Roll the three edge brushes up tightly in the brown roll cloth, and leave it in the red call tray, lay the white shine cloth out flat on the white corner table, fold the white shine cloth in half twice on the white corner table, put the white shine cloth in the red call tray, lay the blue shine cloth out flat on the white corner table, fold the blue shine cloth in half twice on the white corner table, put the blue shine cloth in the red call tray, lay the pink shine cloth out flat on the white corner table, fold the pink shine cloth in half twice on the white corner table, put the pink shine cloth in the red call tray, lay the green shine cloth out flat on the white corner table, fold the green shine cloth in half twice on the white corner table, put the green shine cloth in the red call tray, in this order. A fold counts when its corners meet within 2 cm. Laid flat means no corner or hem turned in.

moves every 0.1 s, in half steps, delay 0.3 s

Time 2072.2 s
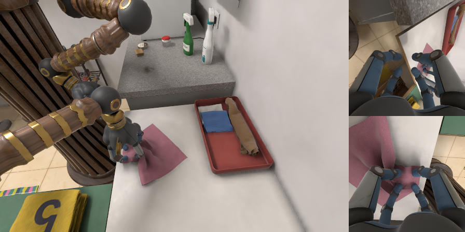C547 R451643332500600499418501558045t500467678i532500678m500532678r469500678e387550254 L419632381565574484569452555046t500533679i533500679m500468679r468500679e467538398

Re500490504 Le498482498
Re500488506 Le498484498
R496506502e500488506 Le498484500
Re500492504 L500498502e498484500
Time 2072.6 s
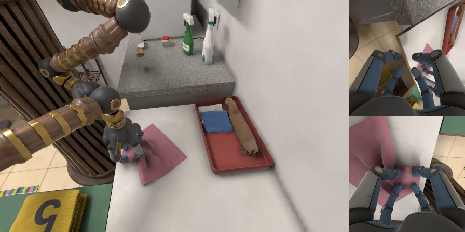C547 R451643332500600499418501558045t500467678i532500678m500532678r469500678e387547255 L419632381565574484568452555046t500533679i533500679m500468679r468500679e466535396

Re500494504 L500498502e500486502
R496504502 Le502488502
L498496502
L498498502
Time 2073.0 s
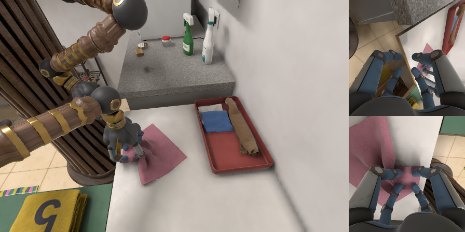C547 R451643332500600499418501558046t500467678i532500678m500532678r469500678e388544256 L419632381565574484568452555046t500533679i533500679m500468679r468500679e465533396

hold
hold
L514496499503502508500
L528496494505504516500i499500500m500501500r501500500
L536496493506504520500m500501500r500500501
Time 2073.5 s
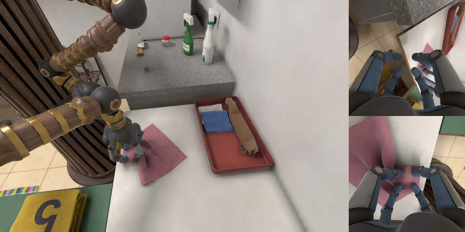C547 R451643332500600499418501558046t500467678i532500678m500532678r469500678e388543256 L419632381565574483569452555046t500533679i533500679m500468679r468500679e465532395

L536496493506504520500m500501500r500500501
L533496491506504520500m500499500r499500500e548446570
L533496491506504520500m500501500r501500499
L533496491508504519500t500499500m500500501
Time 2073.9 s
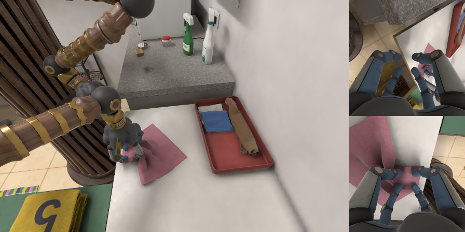C547 R451643332500600499418501558046t500467678i532500678m500532678r469500678e387543256 L425632379556582485575458552045t500533679i532500679m500468679r468500679e475523408

L531496491506504520500m500501500
L520496494503504512500
L506498502500502504500m500500499
L498498502
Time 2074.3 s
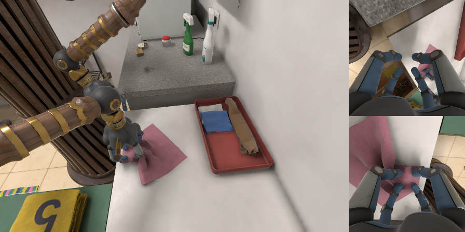C547 R451643332500600499418501558046t500467678i532500678m500532678r469500678e387544256 L432632377543589488582467547045t500532679i532500679m500468679r468500679e483514423

hold
hold
Le509524517
Le517546531
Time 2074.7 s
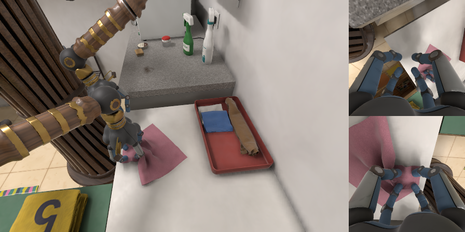C547 R451643332500600499418501558046t500467678i532500678m500532678r469500678e387544256 L433631377540591488583470546044t500532679i532500679m500469678r468500679e484513425

Le517556535
L498500502500500500500e513560535
L498500502e511564537
Le509562537
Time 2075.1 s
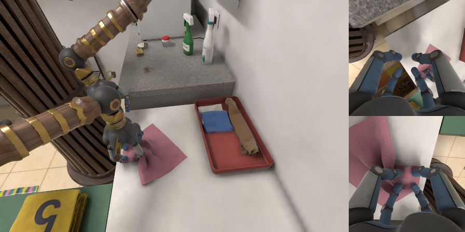C547 R451643332500600499418501558046t500467678i532500678m500532678r469500678e387543256 L433631377540591488583470546044t500532679i532500679m500468678r468500679e486521430

Le505560534
Le505552532
hold
hold
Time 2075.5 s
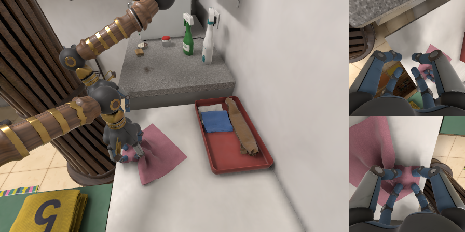C547 R451643332500600499418501558046t500467678i532500678m500532678r469500678e387543256 L433631377539591489584470546044t500532679i532500679m500468678r468500679e488534437

hold
L514500501502504506500
L528500500505508512500
L536500501505510516500t500497499i496500499m500504499r504500499
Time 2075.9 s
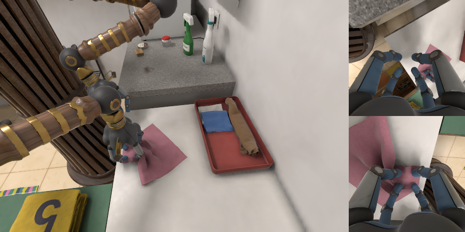C547 R451643332500600499418501558046t500467678i532500678m500532678r469500678e387543256 L433631377539591488583470546044t500532679i532500679m500468678r468500679e488538439

L534500501503510516500t500499500i499500500m500501500r501500500
L534498499503510516500t500498499i496500499m500503499r504500499
L534500497505510516500t500500501i500500501m500500501r500500501
L532500497505510514500t500498499i497500499m500503499r503500499
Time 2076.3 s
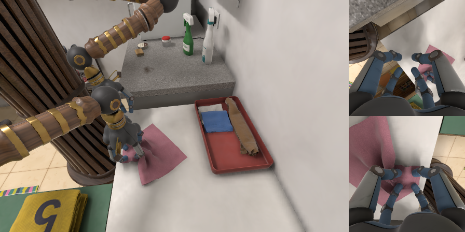C547 R451643332500600499418501558045t500467678i532500678m500532678r469500678e387543256 L439632376531595490588476540041t500530678i530500678m500470678r470500678e492533451

L534500499503510514500t500495498i493500497m500507497r507500497
L534500499503510516500t500501500i501500500m500499500r499500500
L532500499505510516500
L532500499505510514500t500501500i500500501m500500501r500500501
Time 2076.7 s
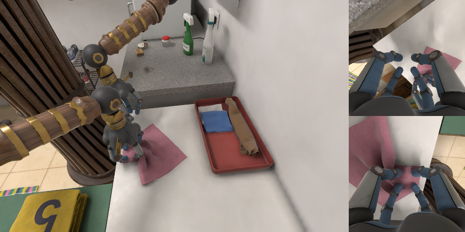C547 R451643332500600499418501558045t500467678i532500678m500532678r469500678e387543256 L446632376519598491593484532038t500529678i528500678m500472678r472500678e493529460

L534500499503510514500t500500501i501500501m500499501r498500501
L534500499505510516500t500498499i497500499m500502499r503500499
L532500499505510516500t500500501i501500501m500499501r499500501
L528502494499510510500t500499499i498500499m500502499r502500499
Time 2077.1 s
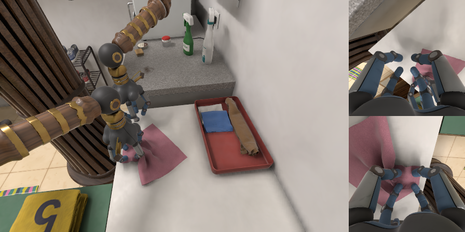C547 R451643332500600499418501558046t500467678i532500678m500532678r469500678e387543256 L453633375507600494597494524038t500529678i528500678m500472678r473500678e494528467

L525504488494510506500t500497499i494500498m500506498r506500498e499508512
L521504486493512507500t500500501i501500501m500499501r499500501e499510510
L521504484491512507500e499512512
L521504486493512507500
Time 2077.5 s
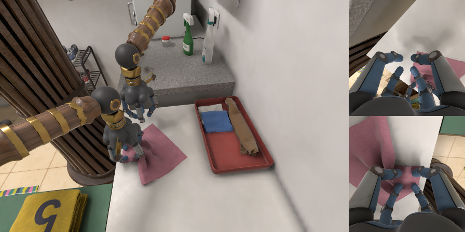C547 R451643332500600499418501558045t500467678i532500678m500532678r469500678e387543256 L460633374497600495599503516036t500528678i527500678m500473678r473500678e494528470

L523500486493510507500m500499500
L523502486491510507500
L521504486491512507500t500499500
L519504486493512507500
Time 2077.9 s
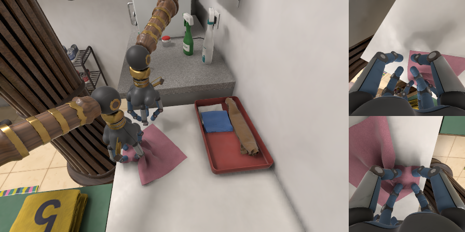C547 R451643332500600499418501558045t500467678i532500678m500532678r469500678e387543256 L465634370491599491599509506037t500529679i528500679m500472679r472500679e494531473

L519504486492510505500
L511508487494506502500
L499512490e499508488
L493514493500500500500m500500501
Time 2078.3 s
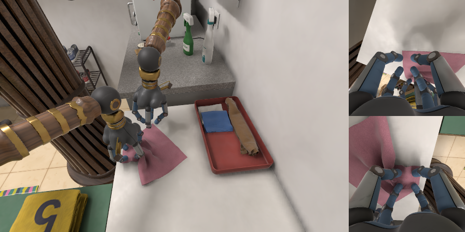C547 R451643332500600499418501558045t500467678i532500678m500532678r469500678e387543256 L469635366485598486599515497036t500528679i528500679m500472678r472500679e493535475

L495514492
L495514492
L496512494
L498512498
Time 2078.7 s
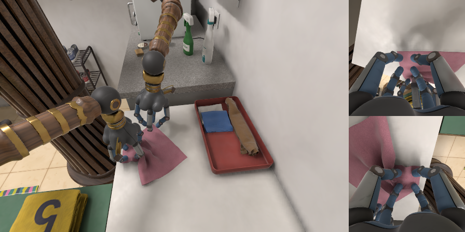C547 R451643332500600499418501558045t500467678i532500678m500532678r469500678e387543256 L470638364484597485599516495036t500528679i528500679m500472679r472500679e493536472

L498510500
L498508502
L498508502
hold
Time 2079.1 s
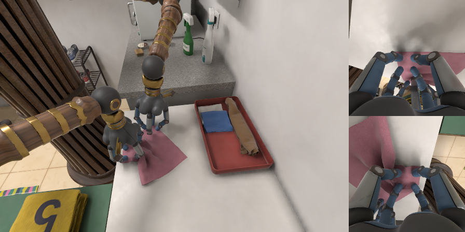C547 R451643332500600499418501558045t500467678i532500678m500532678r469500678e387543256 L469641362484597485599516495036t500528679i528500679m500472679r472500679e493538471

L498504502t500501500
Lt500502500
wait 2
Li502501501
Lt500503502
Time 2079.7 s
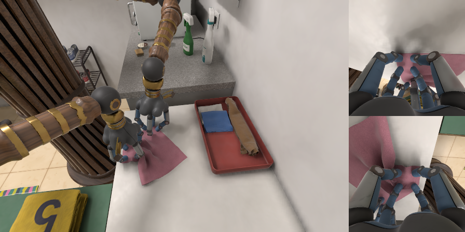C547 R451643332500600499418501558046t500467678i532500678m500532678r469500678e387543256 L469642362484598485599515495035t500527678i527499678m500472679r472500679e493539471

L492502505500494500500
Ri502500501m500502501r497500501 L487502509502486500500
Rt500498501i503500501r496500501 L485504511502484498500i502501501
Rm500503501 L485504511502486498500e500500500
Rr496500501 L485504513504486500500e502494498
Rt500497501i503500501r496500501 L483504513504484500500i502500501e500500498
